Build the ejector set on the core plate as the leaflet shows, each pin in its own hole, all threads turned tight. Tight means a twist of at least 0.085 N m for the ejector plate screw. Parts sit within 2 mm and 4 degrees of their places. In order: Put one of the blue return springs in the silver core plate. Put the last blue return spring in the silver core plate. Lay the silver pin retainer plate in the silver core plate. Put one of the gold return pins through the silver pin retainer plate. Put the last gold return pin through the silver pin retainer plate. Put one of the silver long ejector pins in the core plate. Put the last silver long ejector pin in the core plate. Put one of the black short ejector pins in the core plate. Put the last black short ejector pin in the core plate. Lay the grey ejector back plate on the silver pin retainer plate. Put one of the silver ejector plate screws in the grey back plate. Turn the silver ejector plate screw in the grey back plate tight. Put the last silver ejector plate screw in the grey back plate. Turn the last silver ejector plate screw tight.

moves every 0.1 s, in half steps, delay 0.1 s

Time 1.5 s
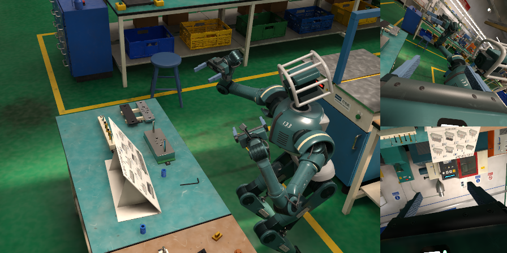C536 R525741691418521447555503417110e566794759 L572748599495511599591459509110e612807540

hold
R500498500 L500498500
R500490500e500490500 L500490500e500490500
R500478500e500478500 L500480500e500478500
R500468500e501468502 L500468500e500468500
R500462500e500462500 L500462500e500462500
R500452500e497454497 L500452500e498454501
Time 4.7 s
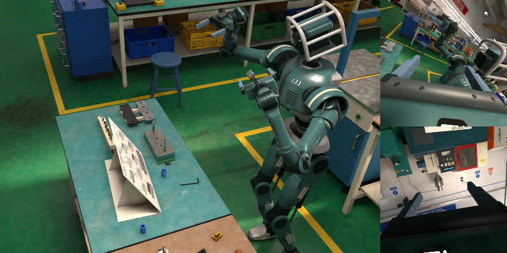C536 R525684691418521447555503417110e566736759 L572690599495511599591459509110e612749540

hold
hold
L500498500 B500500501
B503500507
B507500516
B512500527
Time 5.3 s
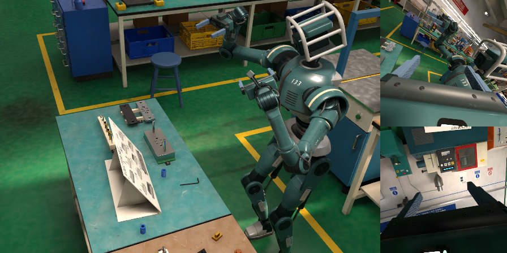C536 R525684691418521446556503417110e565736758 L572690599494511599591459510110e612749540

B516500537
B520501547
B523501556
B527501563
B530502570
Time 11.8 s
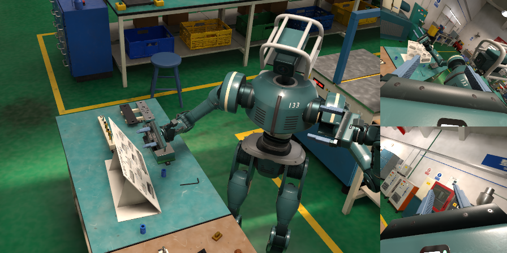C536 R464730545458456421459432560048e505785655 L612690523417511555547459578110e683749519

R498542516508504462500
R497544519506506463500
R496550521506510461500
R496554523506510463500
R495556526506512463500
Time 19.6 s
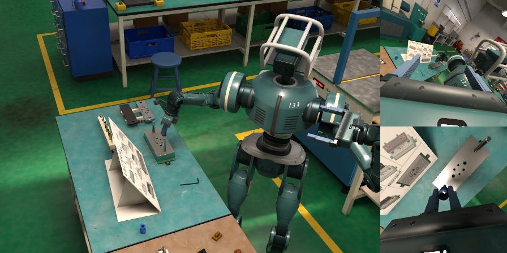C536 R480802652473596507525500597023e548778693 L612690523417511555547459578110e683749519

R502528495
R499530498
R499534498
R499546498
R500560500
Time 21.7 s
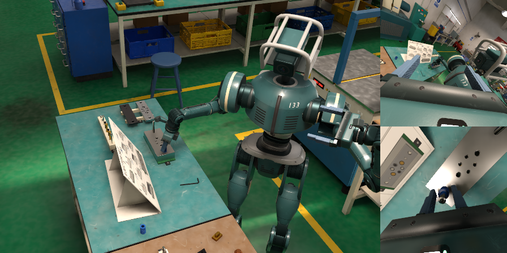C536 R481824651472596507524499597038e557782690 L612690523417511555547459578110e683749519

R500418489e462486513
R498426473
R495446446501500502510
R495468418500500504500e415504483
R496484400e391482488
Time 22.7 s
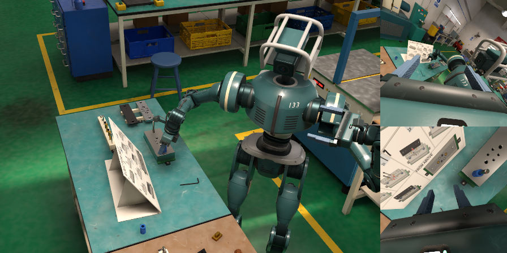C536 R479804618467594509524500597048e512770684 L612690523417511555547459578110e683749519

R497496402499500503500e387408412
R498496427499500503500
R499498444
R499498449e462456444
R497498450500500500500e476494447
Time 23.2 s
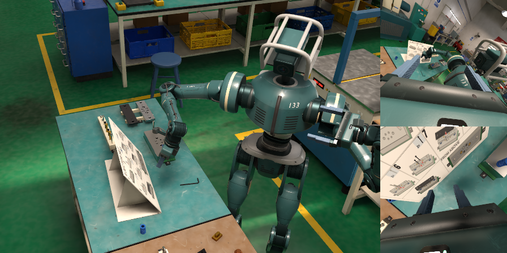C536 R478802596464593509524500597048e486750665 L612690523417511555547459578110e683749519

R495496439501500502500
R498496425499498503500
R497496413500498504500e511576409
R497494402e505544394
R497494391500500504500e499516390
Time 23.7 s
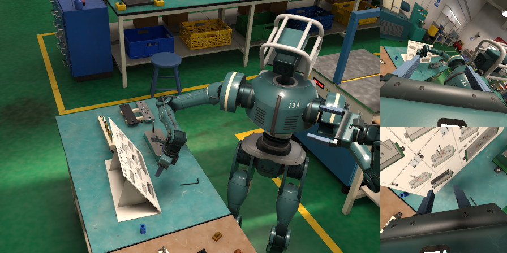C536 R477802579462592510524500597048e485761646 L612690523417511555547459578110e683749519

R495496392500498506500e501500392
R488506397500498506500e511504400
R479526407500500506500e520514416
R472548416498500505500e525518429
R465564424498500505500e527518439
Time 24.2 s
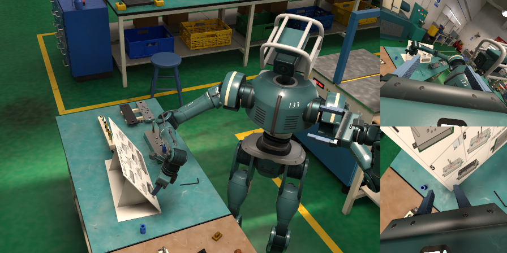C536 R475802554459590511524499597048e487765619 L612690523417511555547459578110e683749519

R460572428500498504500
R459574432500498504500
R464568439498500505500
R474550457
R482532473
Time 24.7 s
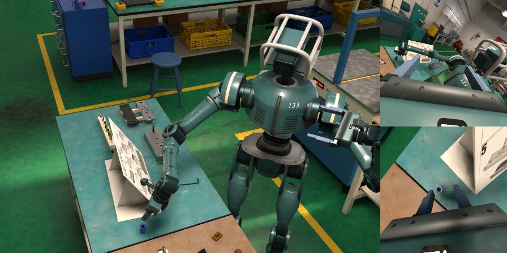C536 R465821534455588512524499597048e496768602 L612690523417511555547459578110e683749519

R491516489498498501500
hold
hold
hold
hold
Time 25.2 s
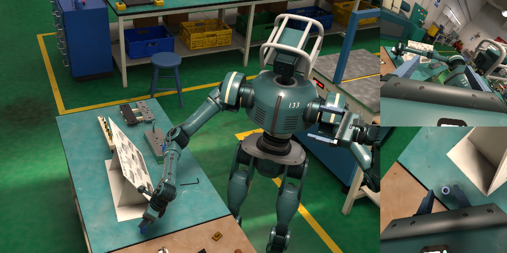C536 R463825530454588511523500597048e498769598 L612690523417511555547459578110e683749519

hold
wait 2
R496516502
R493532505
R493550505
R497556503
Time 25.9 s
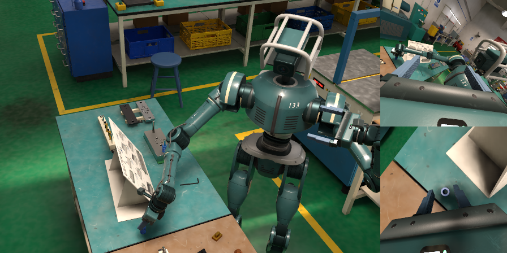C536 R462829531454588511523500597048e499770598 L612690523417511555547459578110e683749519

R498546501
R500530500
R500514500
hold
hold
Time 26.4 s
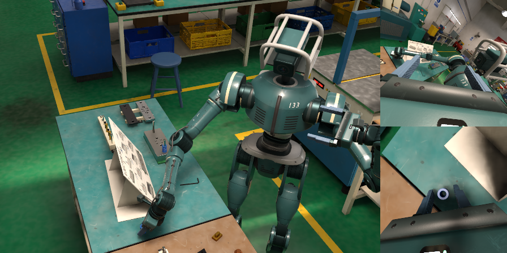C536 R462838531454588511523500597048e502772596 L612690523417511555547459578110e683749519

R500500500500500500460
R500500500500500500460
R500500500500500500460
R500500500500500500462
hold
hold
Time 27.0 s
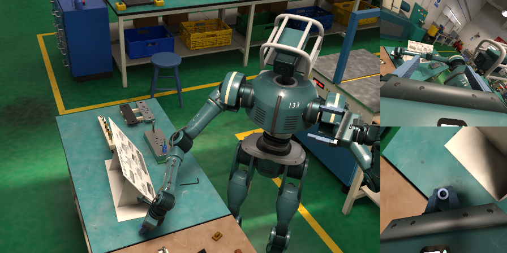C536 R462838531454588511523500597022e502772596 L612690523417511555547459578110e683749519

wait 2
R502488499
R504476500500498500500
R516464498500490500500
R531458496500482500500e477492524
R549462493500472500500
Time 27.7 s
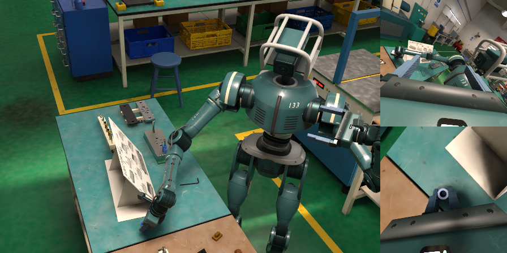C536 R463834531454588510520500598021e500772598 L612690523417511555547459578110e683749519

R561468490500466500500
R568476492502462499500
R568476492500462500500
R570478491500460500500
R571476488500460500500
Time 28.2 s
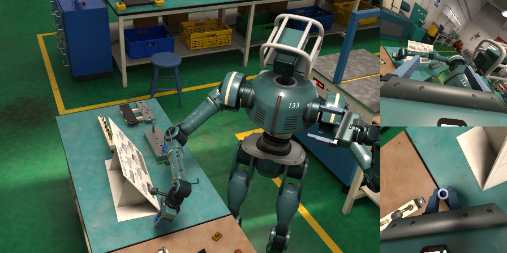C536 R477826529453588497494500600021e496772605 L612690523417511555547459578110e683749519

R569476489500460500500e492494507
R569476489500462500500e493492503
R570476491500462500500
R572476490500462500500
R570476491500460500500
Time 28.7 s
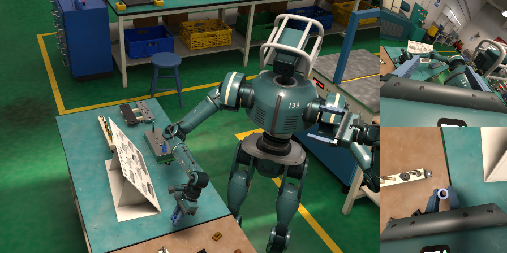C536 R497819526457588479456500590021e495771607 L612690523417511555547459578110e683749519

R572476490500460500500
R572476490500462500500
R572476490500462500500
R572476490500460500500
R573476490500460500500e501490482
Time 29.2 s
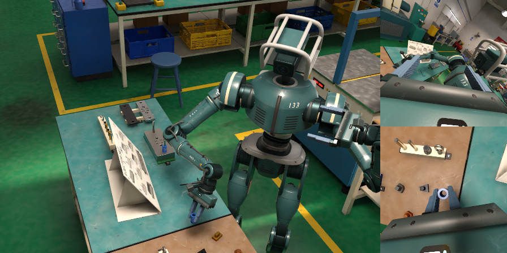C536 R516813523467588465427500569021e495771606 L612690523417511555547459578110e683749519

R572476492500460500500
R571476493500462500500
R573476494502462499500
R574474491500460500500
R572476492500460500500
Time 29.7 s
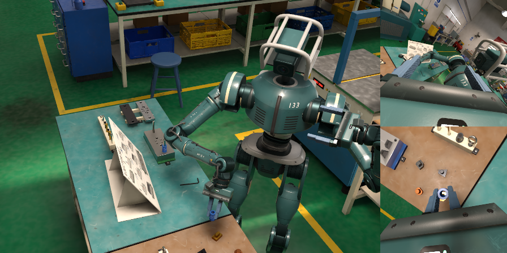C536 R535806521481588456408500539021e497769601 L612690523417511555547459578110e683749519

R571476493500462500500
R571476495500462500500
R568478496500464500500
R550484497500472500500
R533490497499482498500
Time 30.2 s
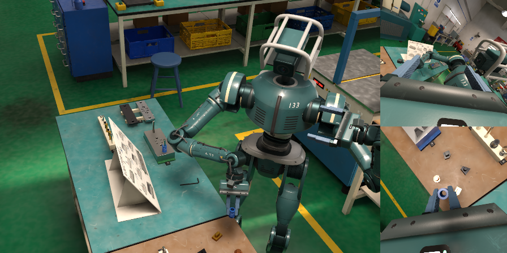C536 R554800519497588453400499504021e501768594 L612690523417511555547459578110e683749519

R516496498
R506498500500498500500
R500498500
hold
hold
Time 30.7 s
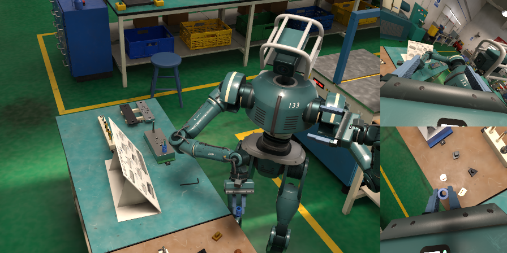C536 R558799519502588452400500496021e502768592 L612690523417511555547459578110e683749519

hold
B499499499
B496496498
B492491495
B487485493
B483480490
B479476489
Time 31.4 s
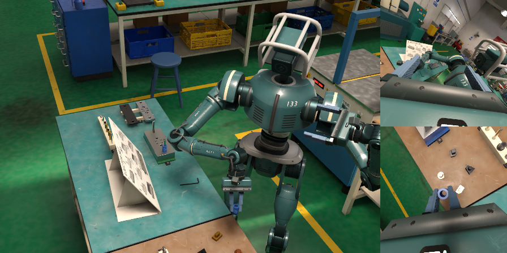C536 R556799522501588453400500497021e499768597 L610690525418510556548459578110e680749522

B476472487
B473469485
B471467483
B469465482
B468463482
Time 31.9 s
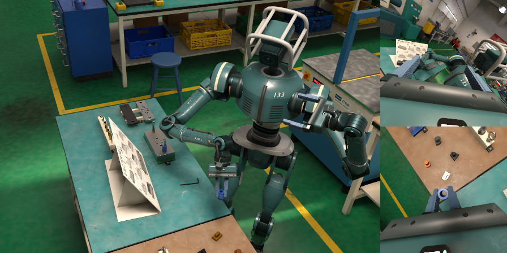C536 R541799544499588452400500503021e490768621 L595690545421511560552459575110e666749537

B468462482
B468462482
B468463482
B469465482
R500500500 B471467483
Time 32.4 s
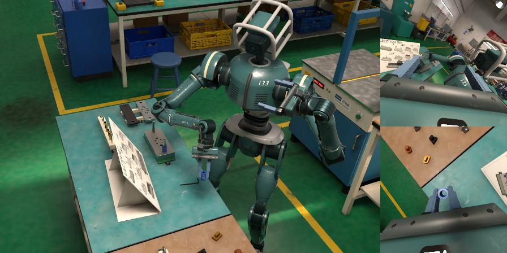C536 R524799572495588453400500509021e478768652 L578690569425511565556459571110e648749557

B473469485
B476472487
B480476489
B484481491
B488486493
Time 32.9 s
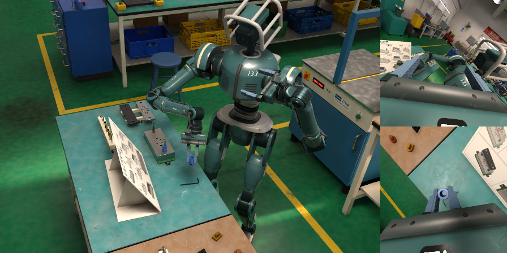C536 R513799596493588453401500514021e471768678 L566690590429511569560459568110e636749574

B492491495
B496495497
B498497499
B497495498
B494490496
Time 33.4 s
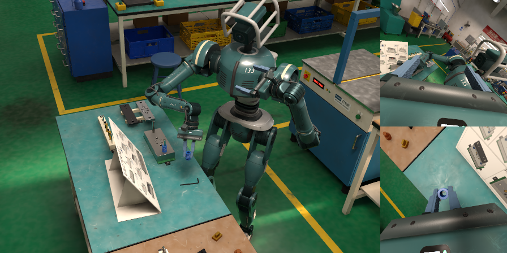C536 R509799603492588453401500516021e469768685 L563690596430511570561459567110e632749578

B491485494
B489481492
B487477491
B485473490
B483470488
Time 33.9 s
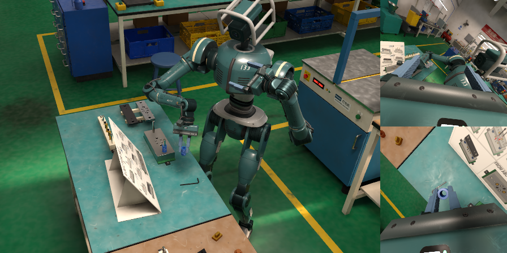C536 R503799612491588453402500518021e465768696 L557690604431511572563459566110e625749586

B481467486
B480465486
B479463486
B478463485
B477462484
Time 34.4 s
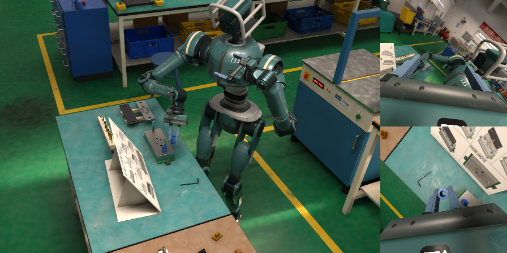C536 R491799634489588454403500523021e456768720 L543690624435511575566459563110e611749602

B478462484
B478461485
B479463485
B479464485
B480466486
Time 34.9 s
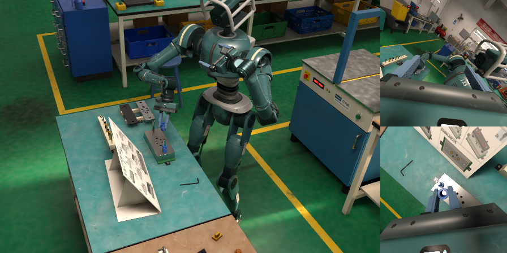C536 R477799661486588454404500529021e448768748 L529690648439511579569459559110e596749621

B482469488
B484472489
B486476490
B488479492
B491483493
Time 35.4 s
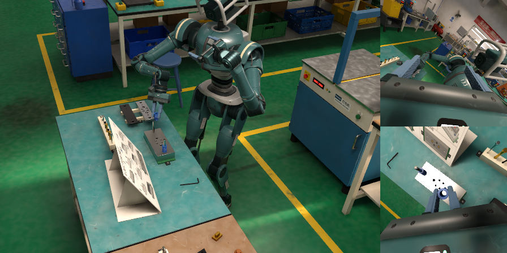C536 R468799682484588455406500533021e442768771 L519690667443511581572459556110e585749637

B493488495
B496493497
hold
hold
hold
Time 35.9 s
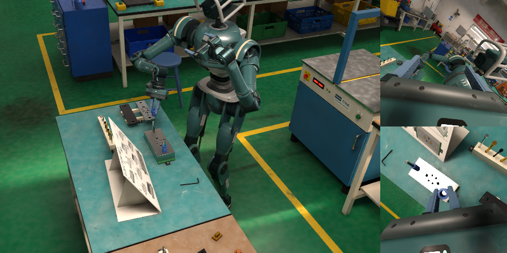C536 R465799690484588455406500534021e440768779 L516690673444511582573459555110e581749643

hold
hold
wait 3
R498510501
R496520502
R496530500
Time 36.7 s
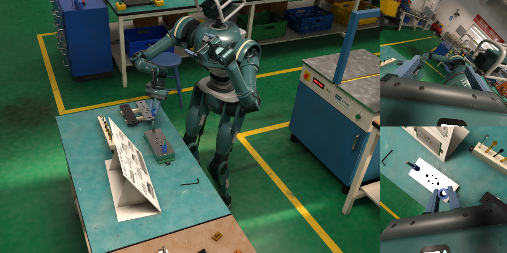C536 R465800689484588455406500534021e441768779 L516690673444511582573459555110e581749643

R496534500
R496534500
R498530501
R500532500
R500538500
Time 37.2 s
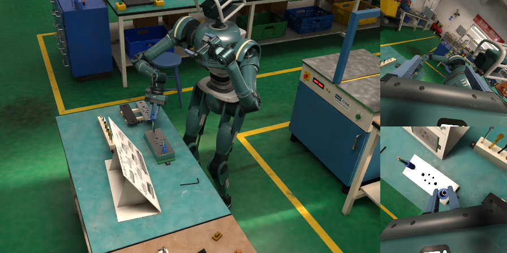C536 R464808690483588455406500534021e442771781 L516690673444511582573459555110e581749643

R500550500
R500558500
R500560500
R500554500
R501540502
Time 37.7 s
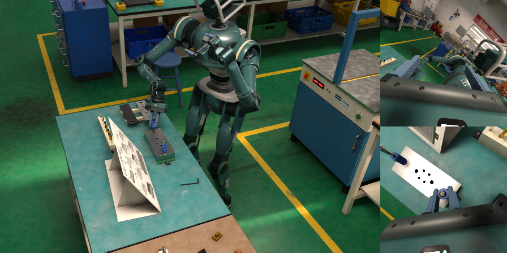C536 R464821690483588456406500534021e445776783 L516690673444511582573459555110e581749643

R500522500
R500508500
R500502500
hold
hold
R500500500502500499517
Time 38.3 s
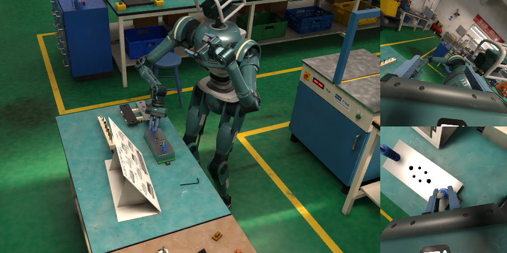C536 R464827690483588455406500534021e446778784 L516690673444511582573459555110e581749643

hold
hold
R500500500
hold
hold
R500492500
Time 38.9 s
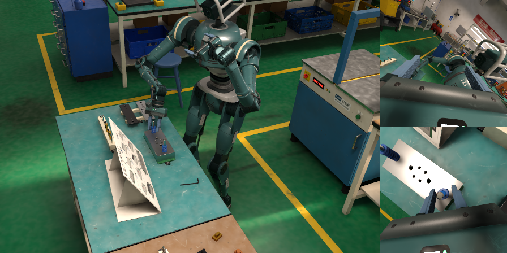C536 R464827690484588456406500534038e446778784 L516690673444511582573459555110e581749643

R500478500e490488497
R498452501e485480495
R499426503e482472492
R497420510501496502500e478470498
R493434526502492504500e477470512
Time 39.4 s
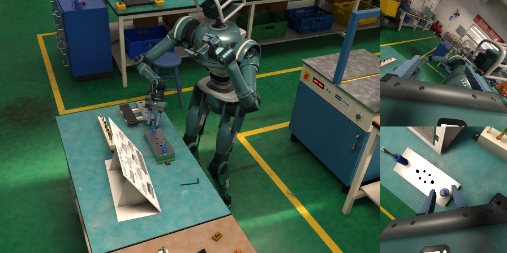C536 R464815690484588456406500534038e444774783 L516690673444511582573459555110e581749643

R486466551507484506540
R481498575508474510500
R476520590510468513500
R475530599512468513500
R473532599512466513500
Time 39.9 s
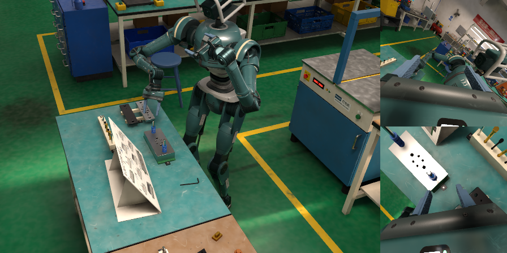C536 R459811707485590458401490514064e437767796 L516690673444511582573459555110e581749643

R472532600512466513500
R472534602512466513500
R473532599512466513500
R475532597512468513500
R475530592510470513500
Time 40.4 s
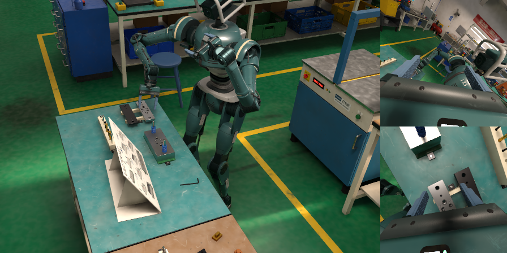C536 R452819734487592463404479482078e437757822 L516690673444511582573459555110e581749643

R479526582508474510500
R485518558507480506500
R489510532504488505500
R495504513
hold
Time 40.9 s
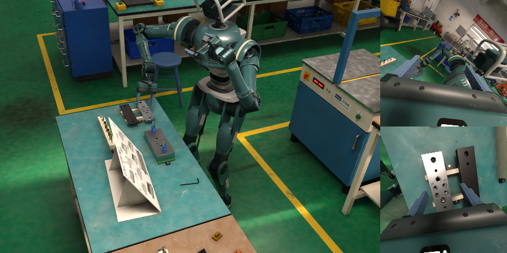C536 R448824749487593466411474463078e440747836 L516690673444511582573459555110e581749643

hold
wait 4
R500516500
R498532501
R499550503
R500556500
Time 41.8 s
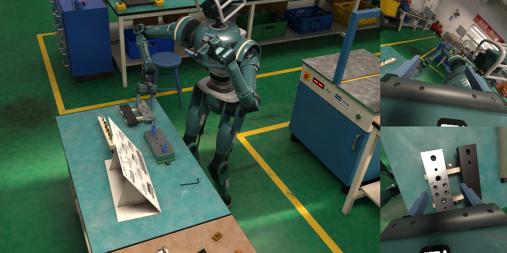C536 R448828750486593467411474463078e440749836 L516690673444511582573459555110e581749643

R503546501502500499500
R502528499
R500512500
hold
hold
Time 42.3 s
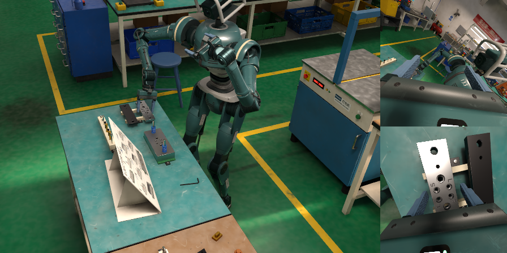C536 R448837750487594467411474463078e441754834 L516690673444511582573459555110e581749643

R500500500500500500460
R500500500500500500460
R500500500500500500460
R500500500500500500460
R500500500500500500490
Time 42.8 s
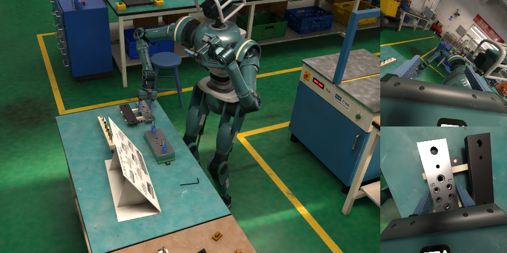C536 R448837750487594467411474463058e441754834 L516690673444511582573459555110e581749643

R500500500500500500490
R498500501500500500490
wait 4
R499488498
R500474494
R503448475e488484487
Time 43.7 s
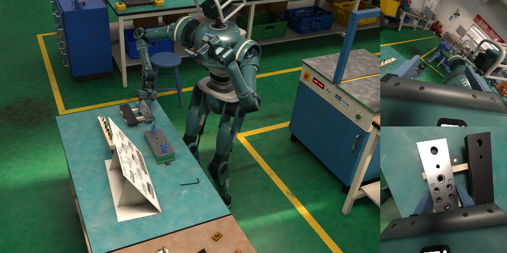C536 R448837750487594468411475463058e441753834 L516690673444511582573459555110e581749643

R506428452
R512422428
R514418412
R515422405
R515426403
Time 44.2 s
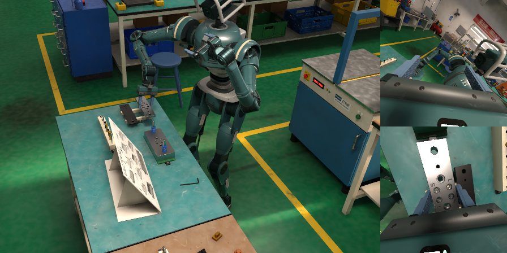C536 R450820734487594468411475463058e436754824 L516690673444511582573459555110e581749643

R515430405
R514432406
R515442403
R516456401
R518476396
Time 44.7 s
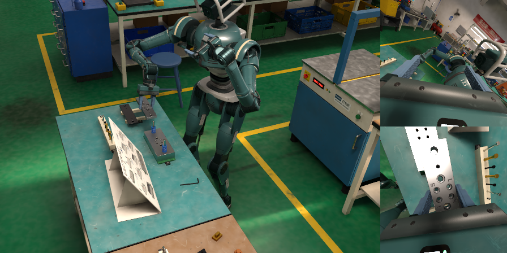C536 R454805709487594468410475463058e433758798 L516690673444511582573459555110e581749643

R516492392
R516502392
R516504392
R515502394e537494405
R516502401e541492414
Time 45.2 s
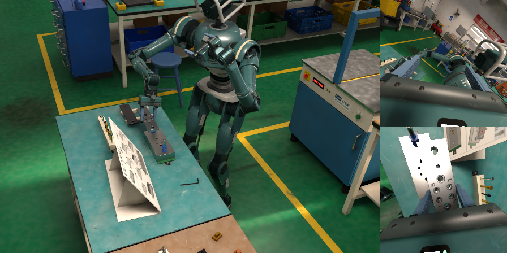C536 R458806680487594468410475463058e439760771 L516690673444511582573459555110e581749643

R512500424e534492434
R510498451e524494458
R502494478e511496480
Re502498495
hold
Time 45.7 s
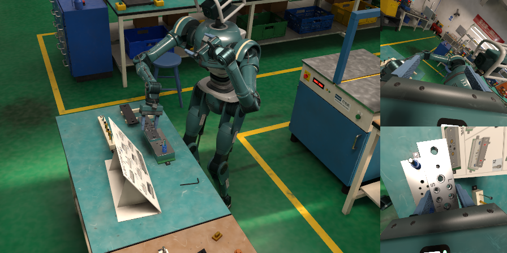C536 R460808665487594468410475463058e447758755 L516690673444511582573459555110e581749643

hold
hold
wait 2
R518492508
R536492515499500503500
R557494522
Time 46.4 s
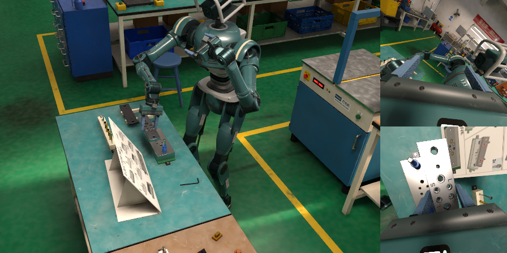C536 R461808666487594467410475463058e447759756 L516690673444511582573459555110e581749643

R560496525
R544506519
R522516511
R506518504
R503518501
